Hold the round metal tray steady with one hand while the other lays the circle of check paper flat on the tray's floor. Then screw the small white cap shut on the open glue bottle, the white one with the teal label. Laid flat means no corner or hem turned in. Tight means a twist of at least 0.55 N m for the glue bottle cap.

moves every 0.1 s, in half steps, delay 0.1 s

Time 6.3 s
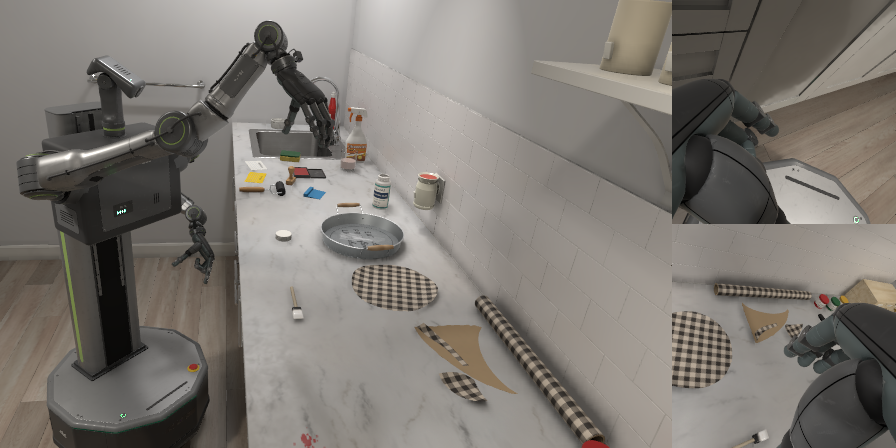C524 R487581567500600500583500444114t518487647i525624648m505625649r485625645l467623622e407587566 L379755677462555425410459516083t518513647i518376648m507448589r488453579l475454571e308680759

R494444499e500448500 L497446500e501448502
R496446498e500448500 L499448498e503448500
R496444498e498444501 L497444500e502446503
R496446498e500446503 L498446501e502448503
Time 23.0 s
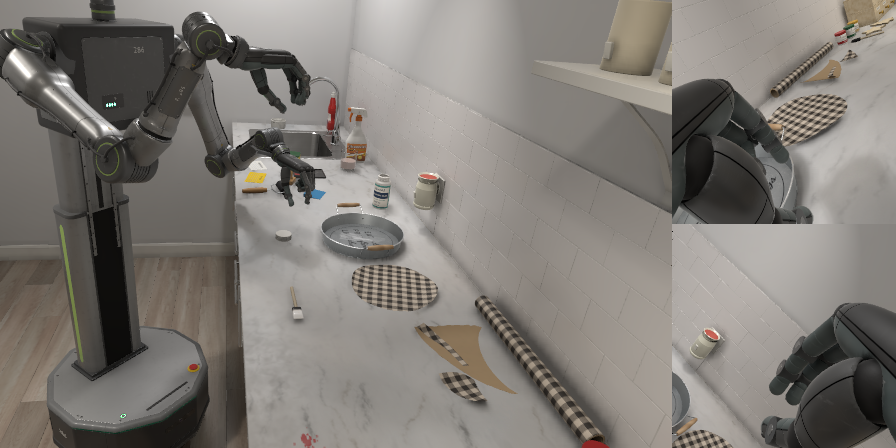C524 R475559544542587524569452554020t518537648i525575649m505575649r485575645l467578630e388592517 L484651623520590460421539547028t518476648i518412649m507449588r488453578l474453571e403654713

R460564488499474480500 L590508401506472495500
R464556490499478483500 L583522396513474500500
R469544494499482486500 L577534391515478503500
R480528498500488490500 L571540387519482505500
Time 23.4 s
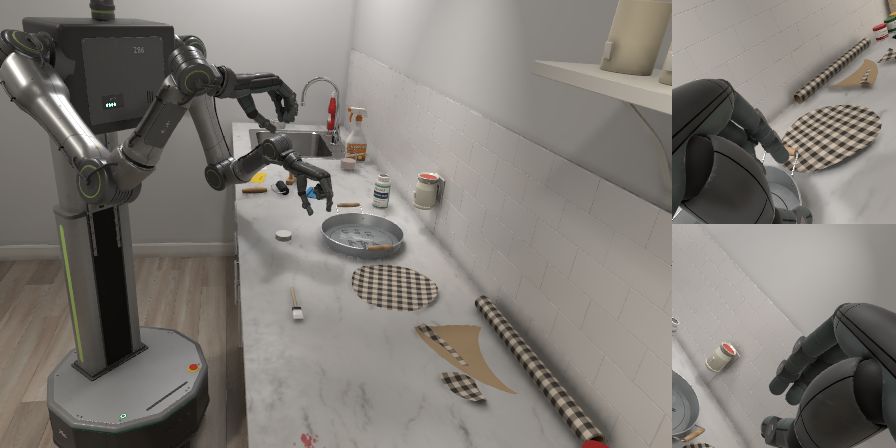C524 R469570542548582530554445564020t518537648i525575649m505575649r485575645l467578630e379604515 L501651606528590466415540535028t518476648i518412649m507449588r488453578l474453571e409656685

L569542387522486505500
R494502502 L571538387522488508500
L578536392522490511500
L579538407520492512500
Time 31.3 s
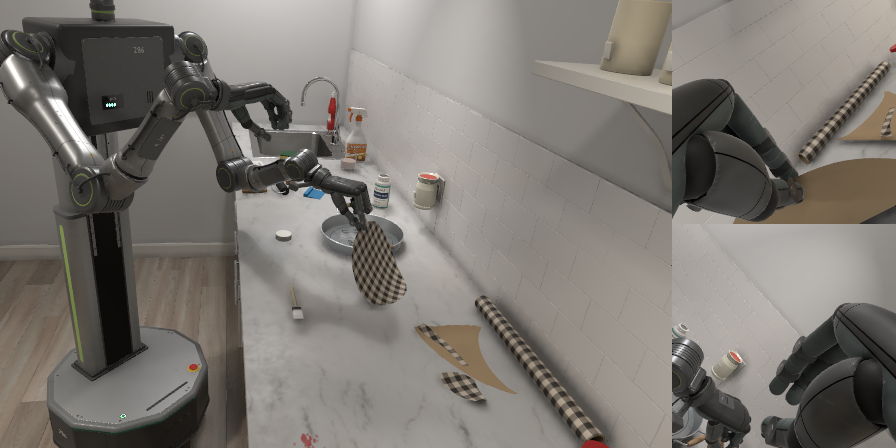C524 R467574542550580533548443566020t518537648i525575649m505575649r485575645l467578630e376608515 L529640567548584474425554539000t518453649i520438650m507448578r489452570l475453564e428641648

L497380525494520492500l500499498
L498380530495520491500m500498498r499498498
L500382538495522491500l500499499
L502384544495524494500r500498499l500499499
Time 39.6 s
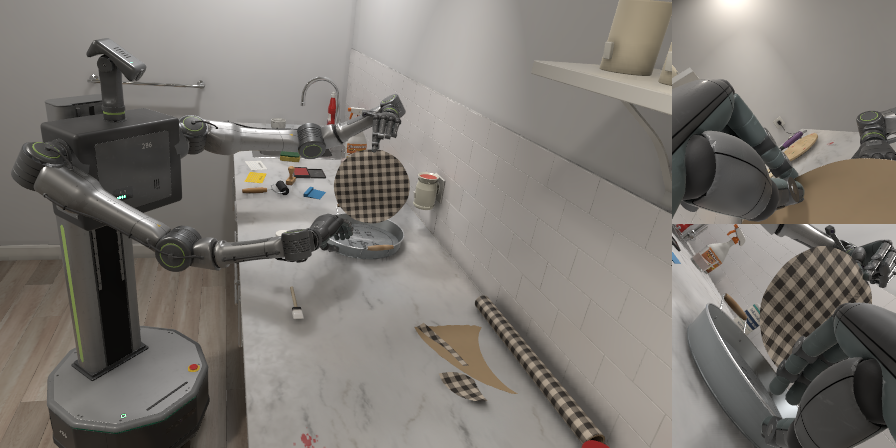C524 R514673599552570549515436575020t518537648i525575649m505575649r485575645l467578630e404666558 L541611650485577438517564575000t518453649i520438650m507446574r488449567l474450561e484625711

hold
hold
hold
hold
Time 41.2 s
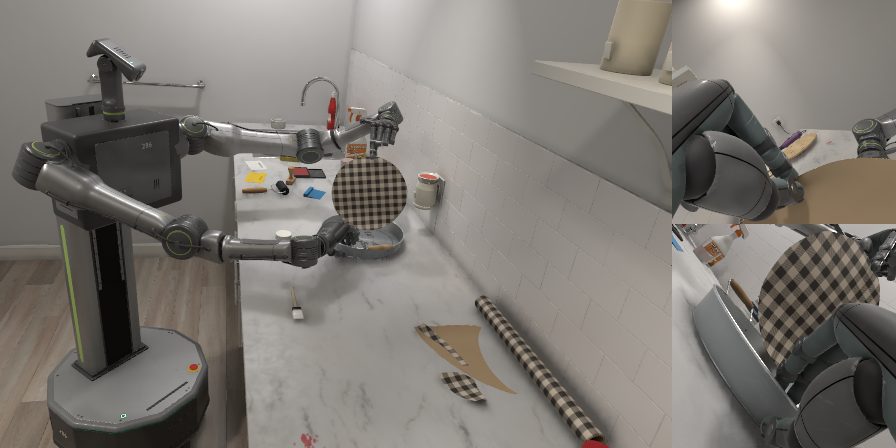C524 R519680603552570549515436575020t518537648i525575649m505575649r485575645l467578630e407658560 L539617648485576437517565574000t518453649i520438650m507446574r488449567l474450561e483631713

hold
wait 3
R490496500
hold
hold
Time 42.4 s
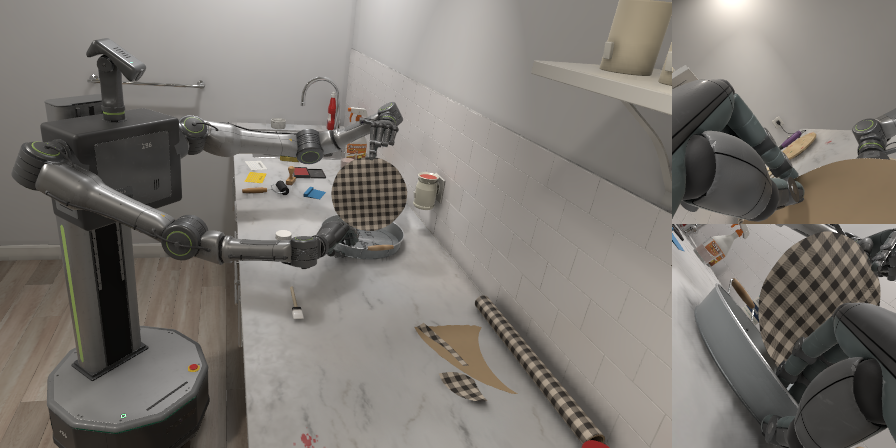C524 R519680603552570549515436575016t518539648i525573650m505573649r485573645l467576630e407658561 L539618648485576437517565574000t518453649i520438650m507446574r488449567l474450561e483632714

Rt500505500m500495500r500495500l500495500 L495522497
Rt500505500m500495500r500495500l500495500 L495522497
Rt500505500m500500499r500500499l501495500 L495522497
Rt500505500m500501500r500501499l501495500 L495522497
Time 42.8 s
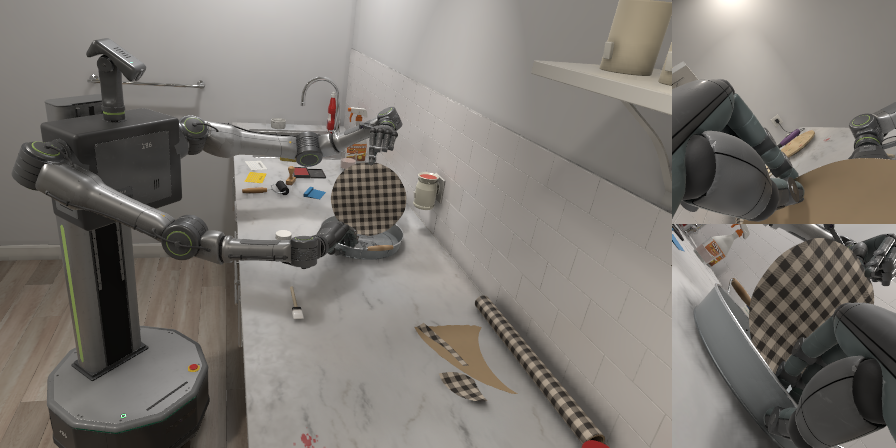C524 R519680603552570549515436575006t518546648i525572649m505567650r485568645l467569630e407658561 L539622647485576437517565574000t518453649i520438650m507446574r488449567l474450561e483635715

Rt501504498i500498500m500498499r500498499l500499500 L495526497
Rt501507497i500496499m500495499r500498499 L496532498
Rt501509496i500495499m500493498r501497499 L496540498
Rr501497499 L496550498
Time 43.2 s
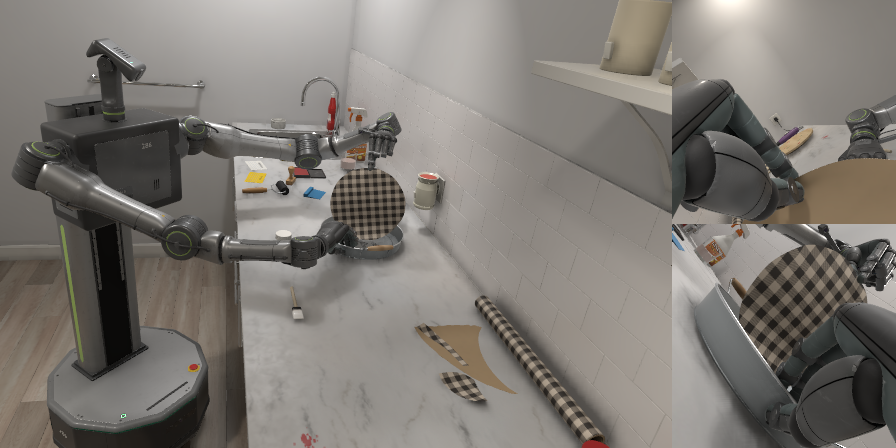C524 R519680603552570549515436575003t518549648i525571649m505568650r485569645l467566630e407658561 L539627647485576437517565574000t518453649i520438650m507446574r488449567l474450561e482638715

Rt501509497i500496499 L496556501502500499500
Rl500499500 L495558504
L497560510504500499500
R493496501502500499500 L498562514507500499500
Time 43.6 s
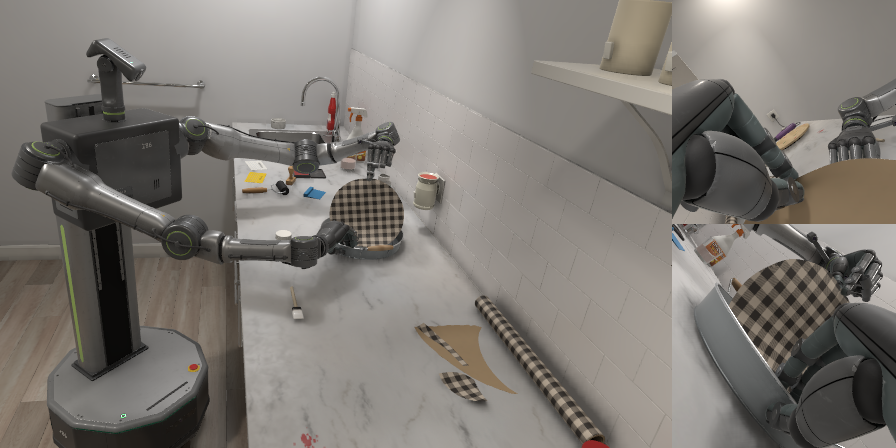C524 R519680603552570549515436576001t518549647i525569649m504567650r485569645l467566630e407658561 L539636647486576437517564574000t518453649i520438650m507446574r488449567l474450561e480643717

L501562517509500498500
L499560518510500497500
L499560521510500497500
L499556521513500497500
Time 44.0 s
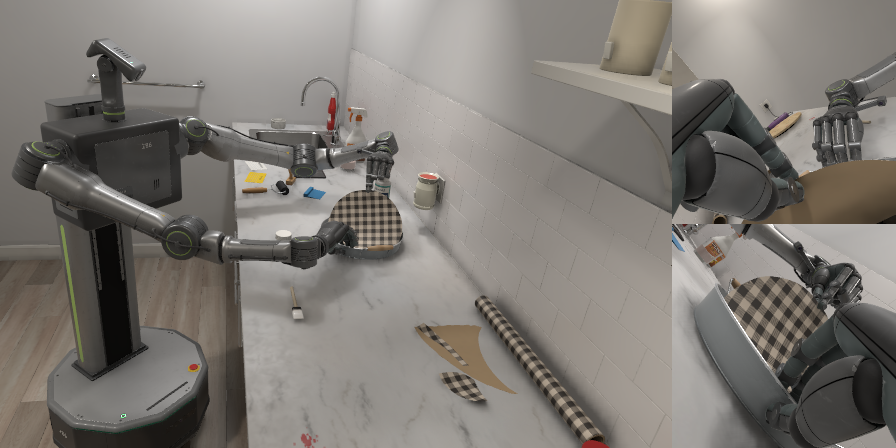C524 R519680603553569549514436575001t518549647i525569649m504567650r485568645l467566630e407658561 L540648650486579440518561577000t518453649i520438650m507446574r488449567l474450561e479647718

L500556523515500496500
L502554522515500496500
Rt500510497m501494497 L501548520515500496500
L500540516513500497500
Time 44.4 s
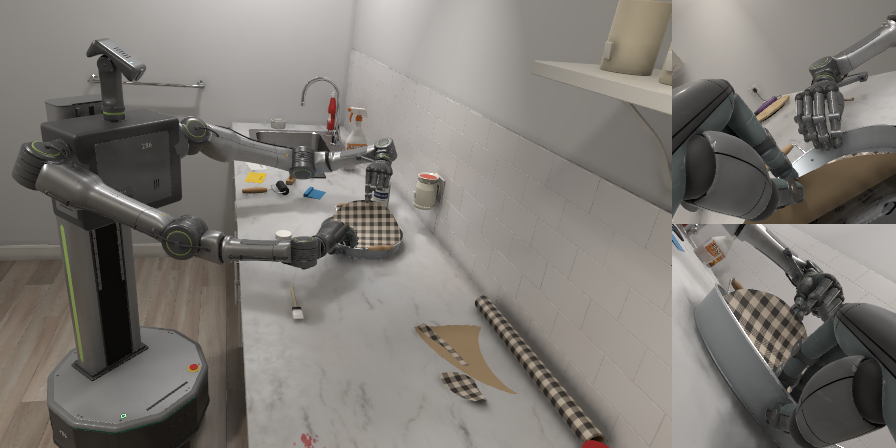C524 R519680603553569549514436575001t518549647i525569649m504567650r485568645l467566630e407658561 L541658654488584447519555582000t518453649i520438650m507446574r488449567l474450561e478650719

L499534511512500496500
L497532510510500497500
L496532508510500497500
L497532510512500498500
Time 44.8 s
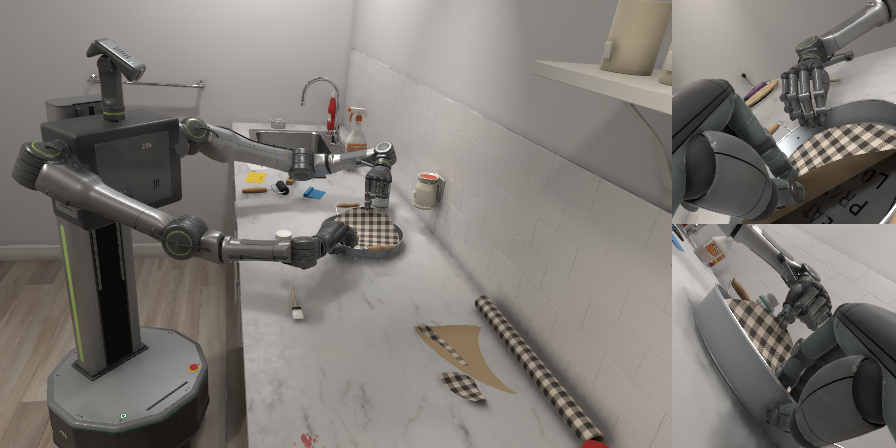C524 R519680603553569549514436575001t518549648i525569649m505567650r485568645l467566630e407658561 L541666657489587453520549585000t519453649i520438650m507446574r488449567l474450561e477651719

L498532507512500496500
L498530507510498497500
L497520505
L497508502504500499500
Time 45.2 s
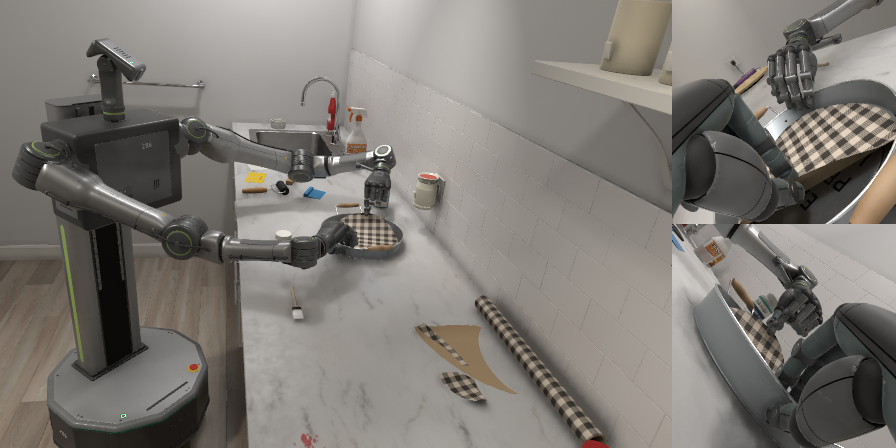C524 R519680603553569549514436575001t518549648i525569649m505567650r485568645l467566630e407658561 L541672658491590458521543588000t519453649i520438650m507446574r488449567l474450561e477653719

hold
hold
hold
hold
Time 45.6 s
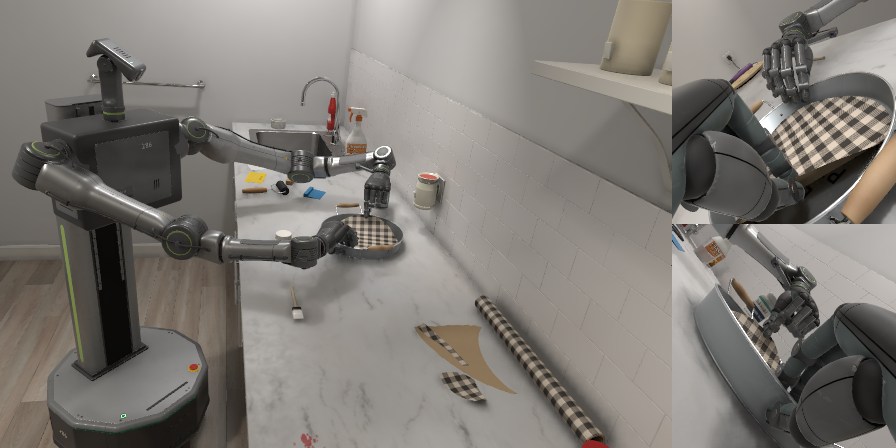C524 R519680603553569549514436575001t518549648i525569649m505567650r485568645l467566630e407658561 L542673659491591460521541589000t519453649i520438650m507446574r488449567l474450561e477654719

hold
L497496500
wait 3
Lt500486495i502512496m500501501r500500501l500500501
Lt500497497i500502498m500501506r500501502l501502503
Lt500508499i499489500m500502510r500502506l501501505
Lt499511499i498484500m500499509r500502510l501502505
Lt499511500i498482499m500500507l500501504
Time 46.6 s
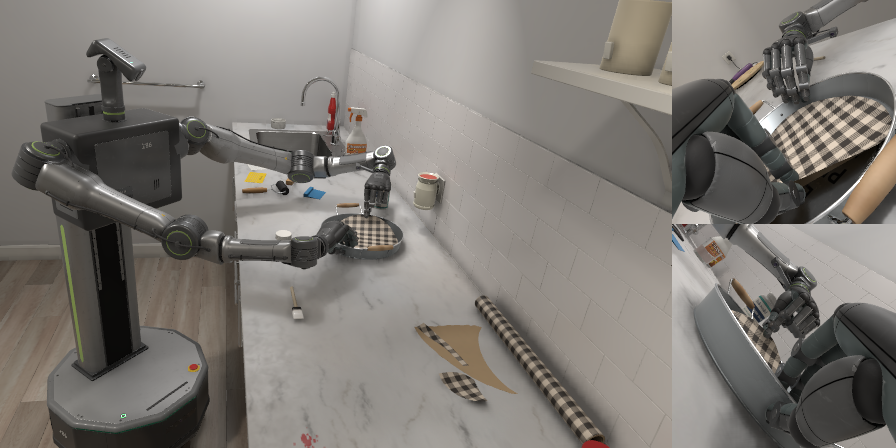C524 R519680603553569549514436575001t518549648i525569649m505567650r485568645l467566630e407658561 L542673659491591460521541589000t519455648i520438650m507448580r488451570l474452563e477653718

Li499492499m500500503r500501505
Lt500502500i500498500m500500502r500500502l500500502
Lm500501502l500500502
Lr500500501
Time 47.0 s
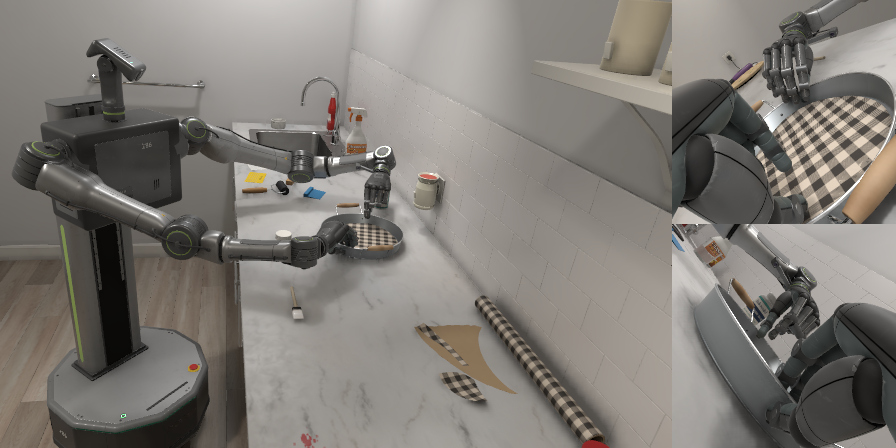C524 R519680603553569549514436575001t518549648i525569649m505567650r485568645l467566630e407658561 L542673659491591460521541589013t518466648i518423649m508447587r488452578l474453568e477653718

Ll501500502
L497496500504500499500
L496494498513498497500
L495494497523500494500l500501501
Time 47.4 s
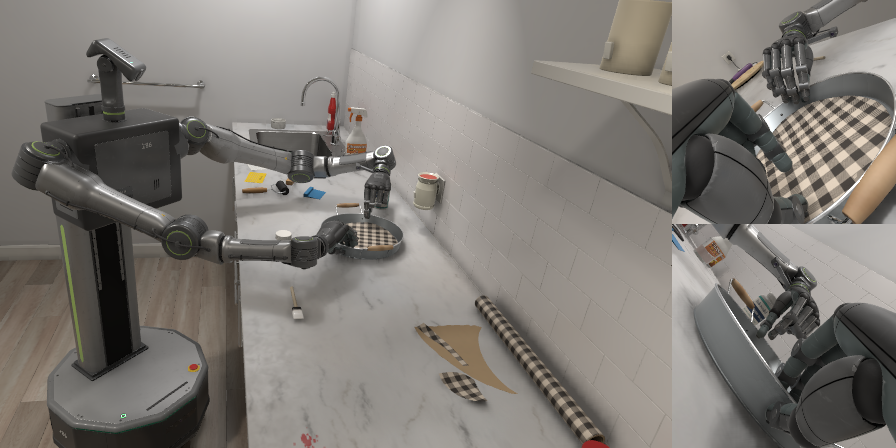C524 R519680603553569549514436575001t518549648i525569649m505567650r485568645l467566630e407658561 L542673659491591461521540589012t518466648i518423649m508448589r488452579l475453570e477653718

L495492497532500492500
L495492497534500491500
L496490498529500492500
L496478498521500494500
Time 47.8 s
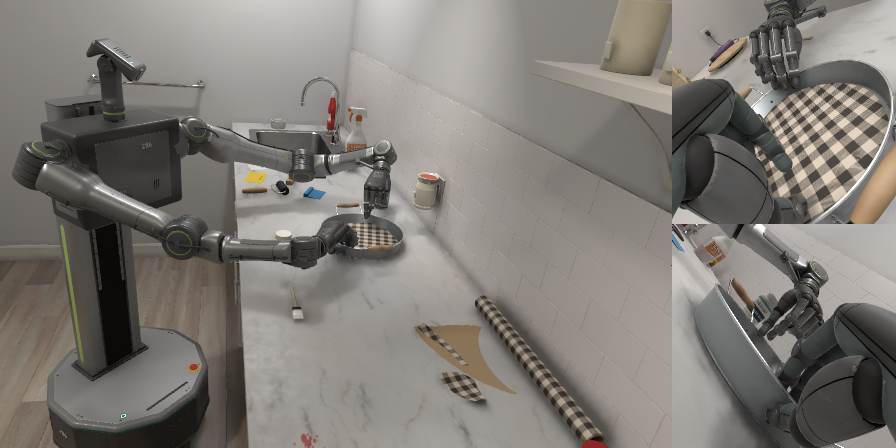C524 R519680603553569549514436575001t518549648i525569649m505567650r485568645l467566630e407658561 L542673659494597476522525594012t518466648i518423649m508448589r488452579l474454571e478652716

Rt500509497m500493497r500499500 L496460501513500497500
L497446502
L498440504
L498450504
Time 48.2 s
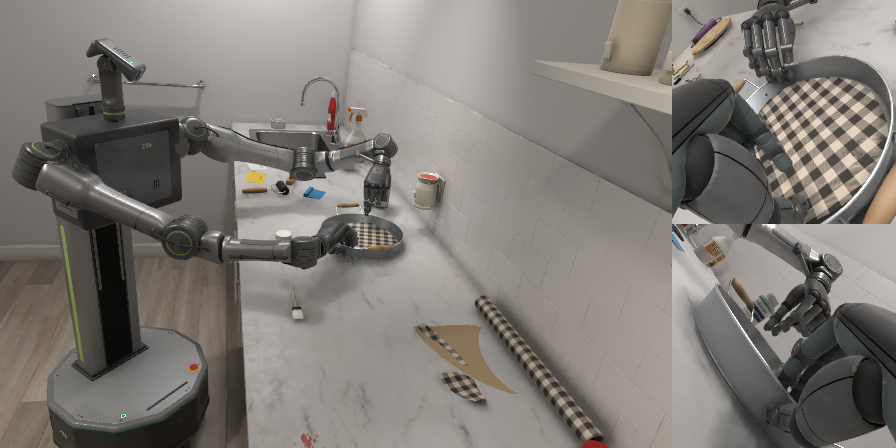C524 R519680603553569549514436575001t518549648i525569649m505566650r485569645l467566630e407658561 L542668660497599486522515596012t518466648i518423649m508448589r488452579l474454571e480649714

L497468502
hold
hold
hold
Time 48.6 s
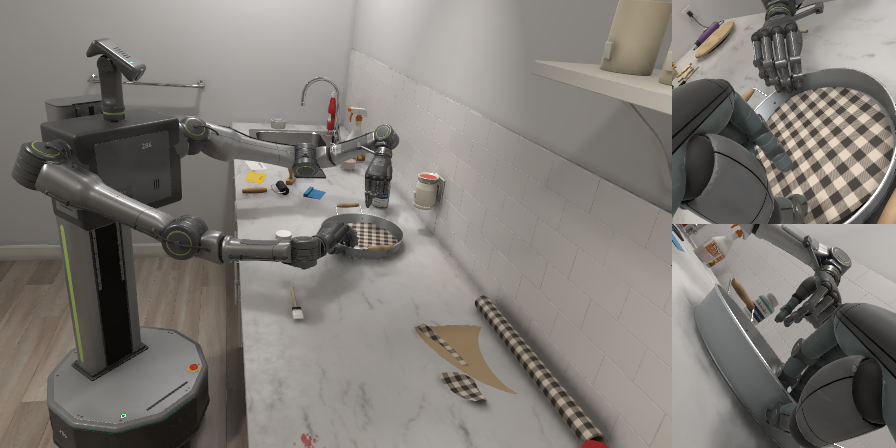C524 R519680603553569549514436575001t518549648i525569649m505566650r485569645l467566630e407658561 L542662660497599486522515596012t518466648i518423649m508448589r488452579l474454571e481645714

Rt500507498m500495497
Rt500502499i500499500m500498499r500499500
Rt500499500i500501500m500501500r500501500
Rl500501500
Rt500499500i500501500m500501500r500502500l500502500
Rt500499500i500501500m500501500l500502500
Rt500497500i500503500m500503500r500503500l500504500
Rt500490500i500507500m500507499r500506500l500508500
Rt500487500i500510500m500509499r500509500l500511500
Ri500509500l500510500
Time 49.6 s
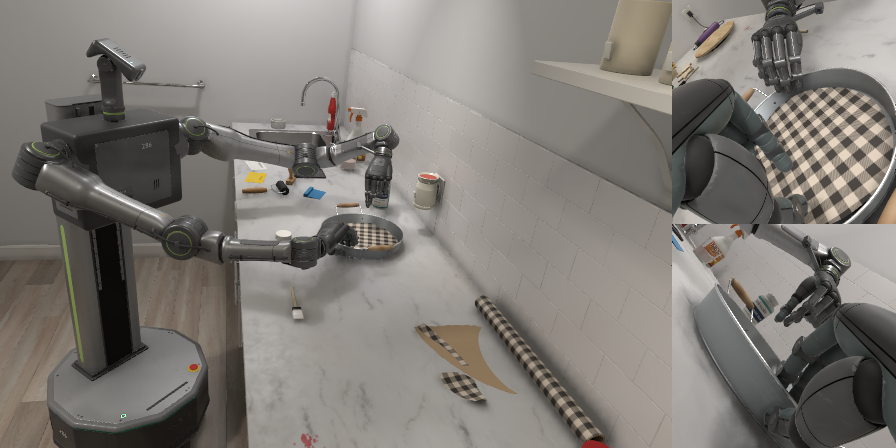C524 R519680603553569549514436575011t518543648i525574649m505571650r485573645l467571630e407658561 L542662660496599486522515596012t518466648i518423649m508448589r488452579l474454571e481645714

Ri500504500m500504500r500503500l500507500
hold
Ri500498500
Ri500498500
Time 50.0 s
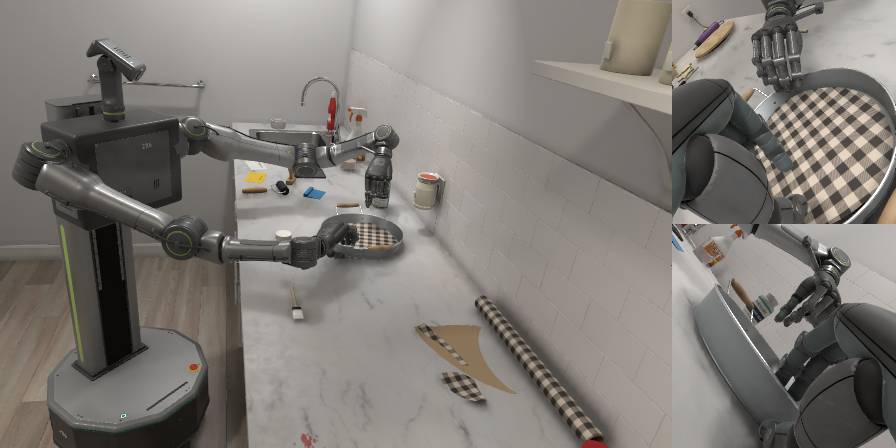C524 R519680603553569549514436575029t518533648i525581649m505579649r485579645l467582630e407658561 L542662660496599486522515596012t518466648i518423649m508448589r488452579l474454571e481645714

R492494499i500497500
R490486497
R489476496
R489468493
R489468493
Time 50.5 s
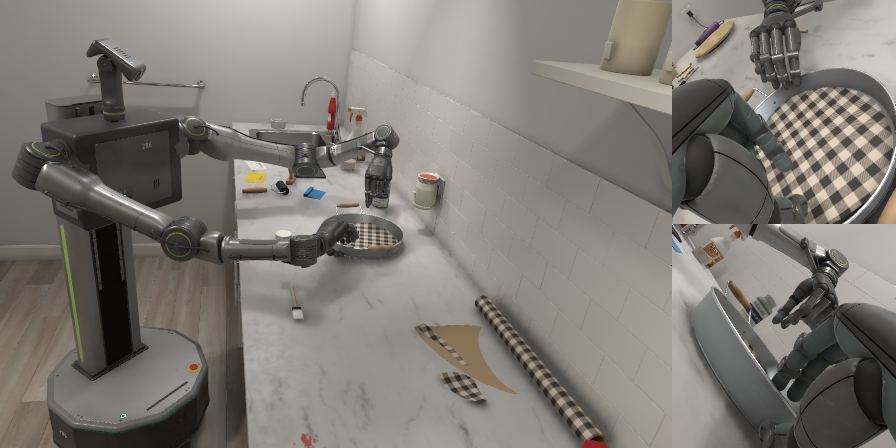C524 R519678602553569549514436575028t518533648i525578649m505579649r485579645l467582630e407659560 L542662660496599486522515596012t518466648i518423649m508448589r488452579l474454571e481645714

R491476495
hold
R493494501
hold
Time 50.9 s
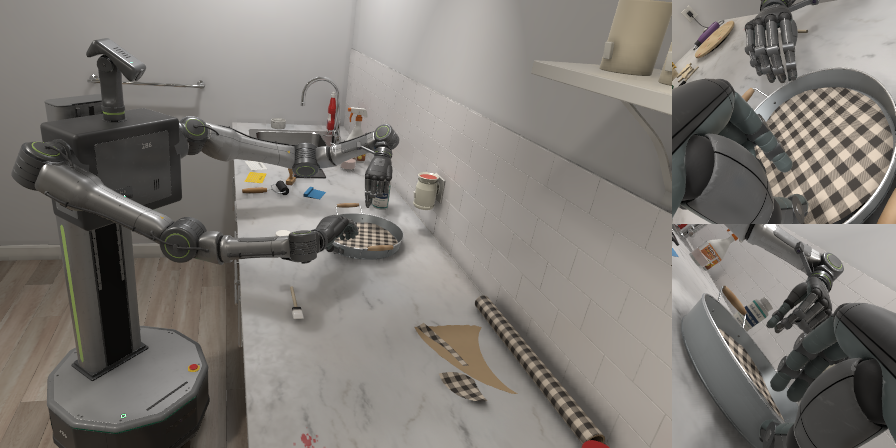C524 R518675601553569549514436575028t518533648i525578649m505579649r485579645l467582630e407659560 L542662660496599486522515596012t518466648i518423649m508448589r488452579l474454571e481645714

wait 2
R494492499 L496492498
R494482499e506474501 L496484498e503486490
R494470499e504460499 L496472498e504474492
R493458501e506448501 L494458499e502462493
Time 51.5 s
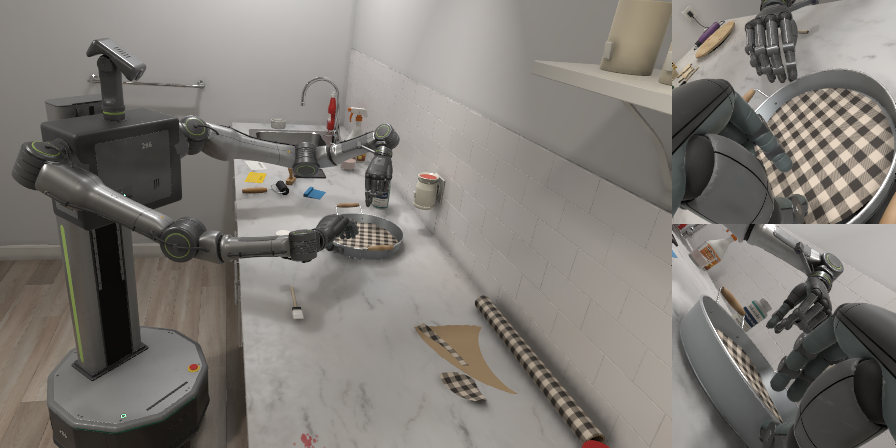C524 R518673601553569549514436575028t518533648i525578649m505579649r485579645l467582630e407659560 L542661660496599486522515596012t518466648i518423649m508448589r488452579l474454571e481644714

R493448501e506440501 L494448499e504452492
R493440501e506436501 L496438501e505444491
R493432501e507432499 L497434500e504440489
R494434499e506430498 L497434500e504440489
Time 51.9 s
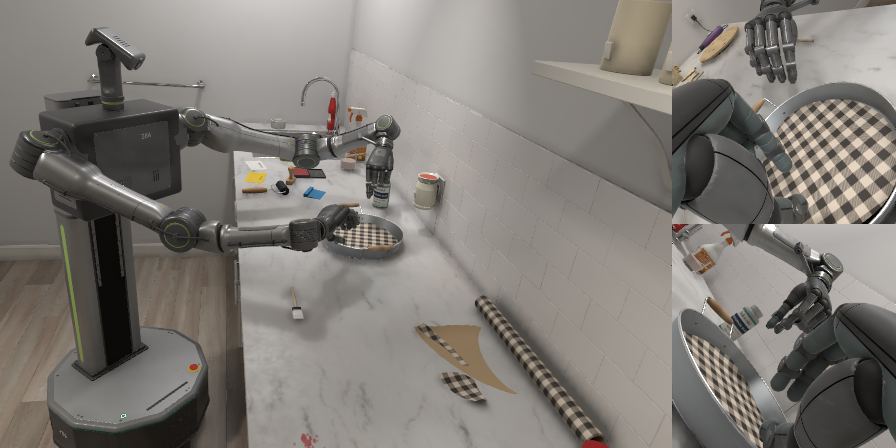C524 R518665601553569549514436575028t518533648i525578649m505579649r485579645l467582630e407652560 L542652660497599486522515596012t518466648i518423649m508448589r488452579l474454571e481637714

R494440499e506432501 L494440499e504444489
R494444499e506434501 L496444501e503446490
R493446501e506436501 L496444501e503446490
R493444501e506434501 L497442500e503444490
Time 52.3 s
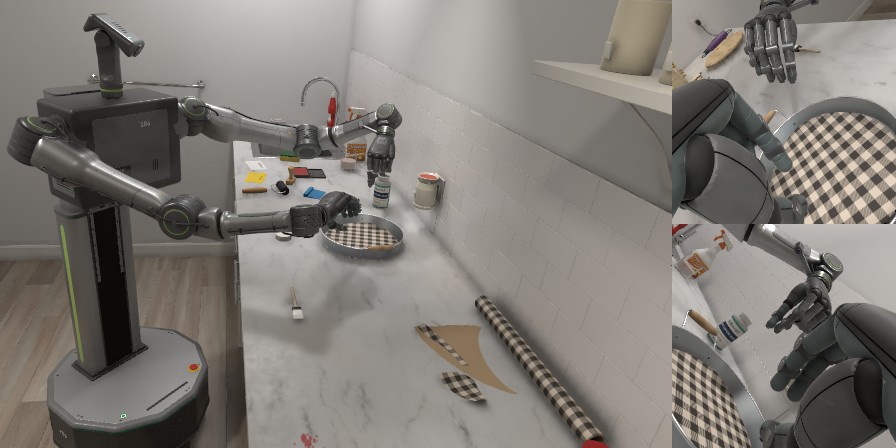C524 R518654601553569549514436575028t518533648i525578649m505579649r485579645l467582630e407642559 L542642660496599486522515596012t518466648i518423649m508448589r488452579l474454571e481627714

R493442501e506432501 L496440498e503444490
R493444501e506432501 L496444498e503446490
R493444501e506432501 L494444499e503446490
R493444501e506430501 L494444499e503446490
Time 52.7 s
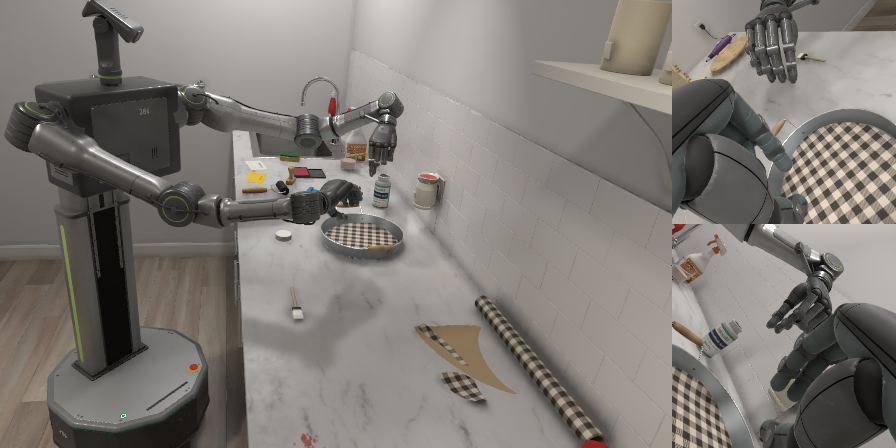C524 R518645601553569549514436575028t518533648i525578649m505579649r485579645l467582630e407633559 L542632660497599486522515596012t518466648i518423649m508448589r488452579l474454571e481617714

R493442501e506430501 L494442499e503444490
R493438501e507428499 L496440501e504442489
R493438501e507428499 L496440501e504442489
R494440499e507428499 L497442500e504444489
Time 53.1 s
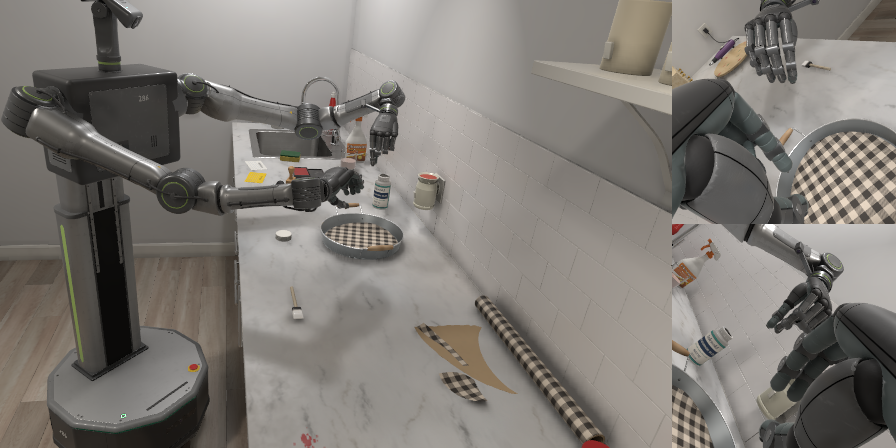C524 R518636601553569549514436575028t518533648i525578649m505579649r485579645l467582630e407623560 L542623660496599486522515596012t518466648i518423649m508448589r488452579l474454571e481608714

R494444499e507432499 L496444498e504446489
R494446499e507434499 L496446498e504448489
R493448501e506436501 L494448499e503450490
R493444501e506434501 L494444499e504446489
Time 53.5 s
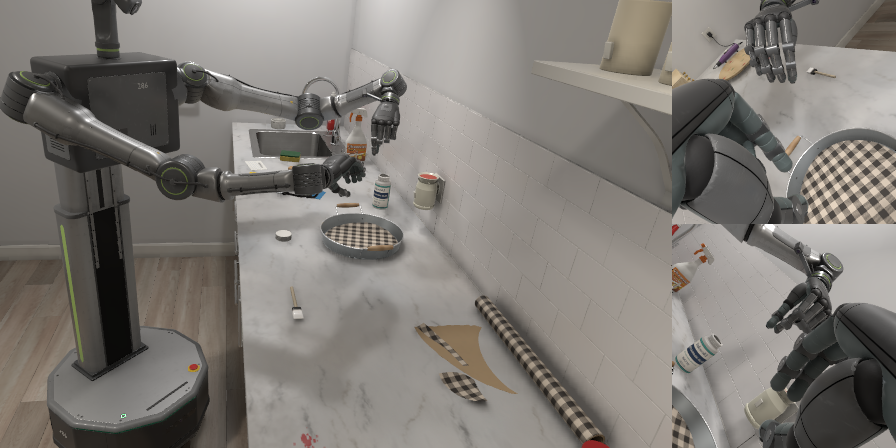C524 R519626601553569549514436575028t518533648i525578649m505579649r485579645l467582630e407614559 L542614660496599486522515596012t518466648i518423649m508448589r488452579l474454571e481599714

R493444501e506434501 L496444501e503446490
R493446501e506434501 L494444499e504446489
R493452501e506434501 L494452499e503450490
R493462501e506438501 L496462498e501458492
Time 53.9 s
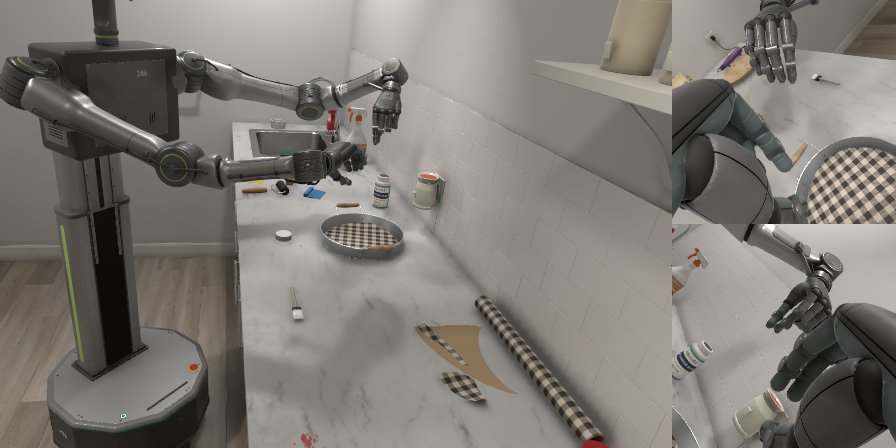C524 R519617601553569549514436575028t518533648i525578649m505579649r485579645l467582630e407605559 L542605660497599486522515596012t518466648i518423649m508448589r488452579l474454571e481590714

R493474501e506450501 L497474500e503470490
hold
hold
R493494501
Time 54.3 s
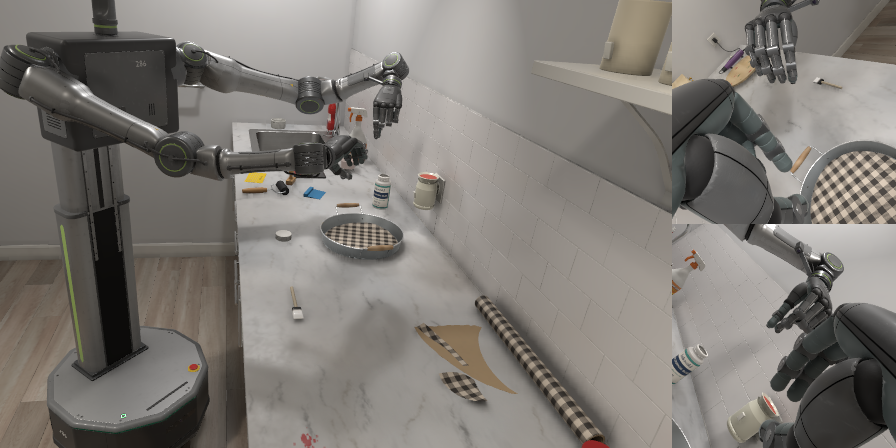C524 R519614601553569549514436575028t518533648i525578649m505579649r485579645l467582630e407599560 L542601660497599486522515596012t518466648i518423649m508448589r488452579l474454571e481584714

L494496499
hold
hold
hold
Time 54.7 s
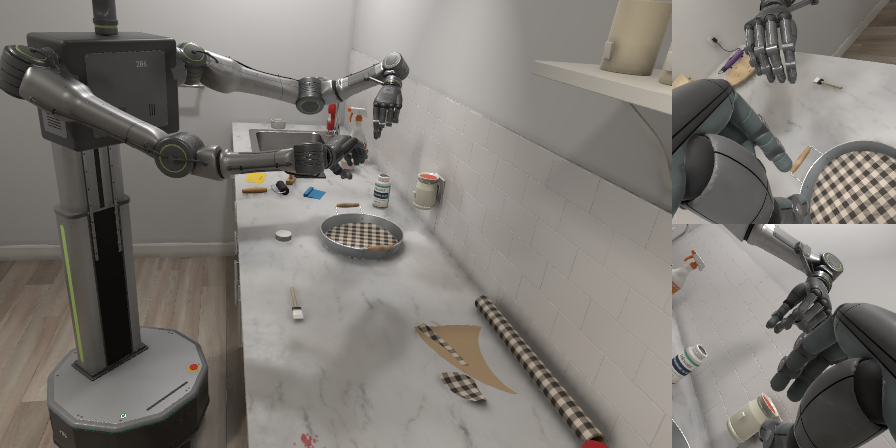C524 R519614601553569549514436575028t518533648i525578649m505579649r485579645l467582630e406599560 L542601660496599486522515596012t518466648i518423649m508448589r488452579l474454571e481584714

Lt500506502i500492502m499500506
Lt500521503i501480503m499497525
Lt500535501i504467501m498470550
Lt501537498i508464498m499441552
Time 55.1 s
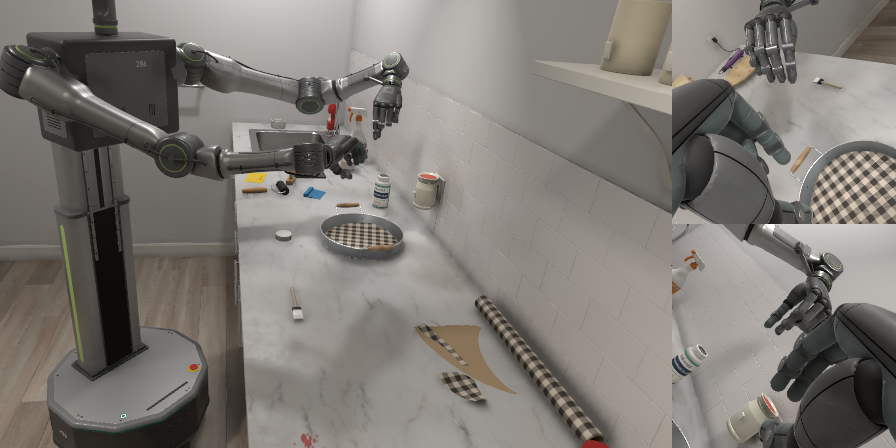C524 R519614602553569549514436575028t518533648i525578649m505579649r485579645l467582630e406599560 L542601660496599486522515596033t518479651i519408652m507448607r488452579l474454571e481584714

Lt500527496i507477497m501434531
Li506487497m502461508
Lm502481500
Lm501493499
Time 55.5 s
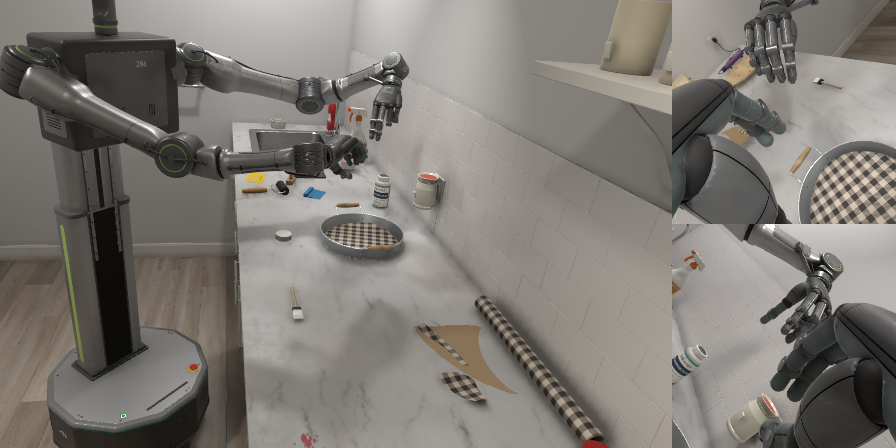C524 R519614602553569549514436575028t518533648i525578649m505579649r485579645l467582630e406599560 L542601660496599486522515596114t518512647i528377649m507381649r488452579l474454571e481584714

hold
R489498493 L493500498502498499500t500495501i500505501m500502500
R477500475500502503500 L481510492502488499500t500492501i500509501m500506500
R463504447498504507500 L465526485502478499500t500490501i500511501m500509500
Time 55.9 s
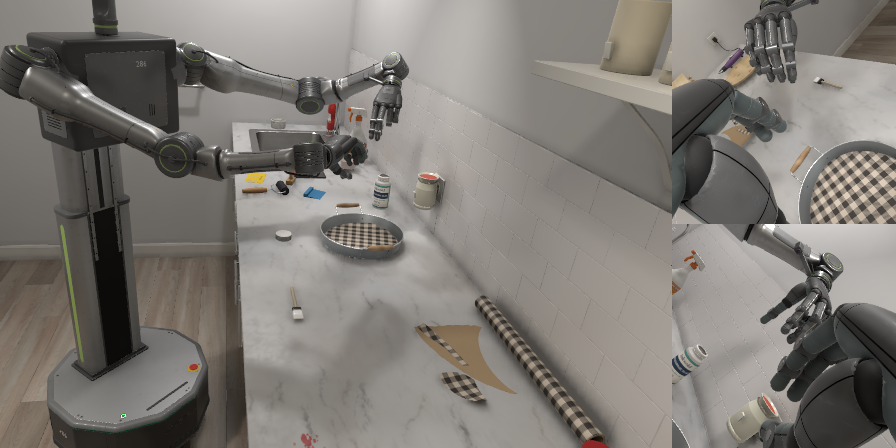C524 R518614601553569549514436575028t518533648i525578649m505579649r485579645l467582630e406599560 L542601660497599486522514597114t518510648i528379649m508377649r488452579l474454571e481584714

R448508421497508510500 L446540477500468500500t500490500i500510500m500510500
R439510403497508510500 L431550471500462500500t500490500i500510500m500511500
R433514393499510511500 L424556468501456502500t500490500i500510500m500511500
R432516388497510512500 L423560467501454502500t500496500i500504500m500505500
